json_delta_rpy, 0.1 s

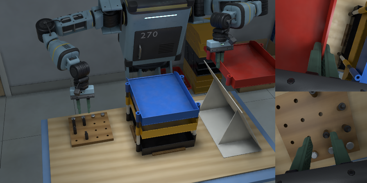R 415 -456 121, 25 -2 -97, -8 -100 -1, 33. L 497 177 337, 26 0 -97, 0 -100 0, 3. Base. Camera 1759 -515 1240, -77 19 -60, 23 97 0

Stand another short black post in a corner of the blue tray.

{"right": {"position": {"x": -0.1, "y": -0.5, "z": -8.4}}, "left": {"grip": 0.00}}
